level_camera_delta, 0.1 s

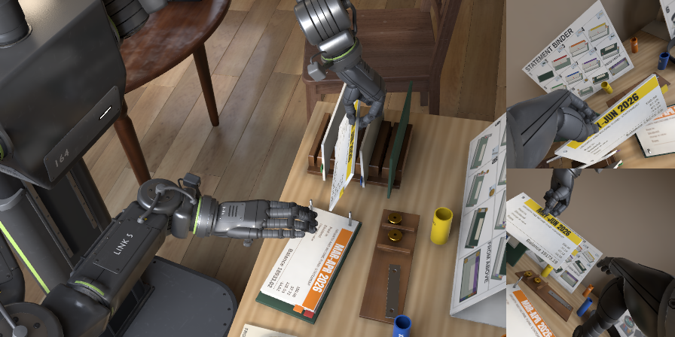R -44 748 559, 58 82 1, 81 -57 -13, 81, tips 13 -28 92, 17 107 93, 3 108 93, -10 108 91, -25 103 72. L 93 681 736, -24 97 0, -96 -24 16, 0, tips 12 -36 104, 19 -47 106, 5 -47 105, -8 -36 47, -18 -35 43. Base. Camera 915, -9 72 68, 99 12 0

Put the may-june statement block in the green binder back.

R487468483493488481500t500500500m500499501r500500500l500501500 L466506436502491520500t504471483i497518491m499516491r500500500l500500500 B500500500
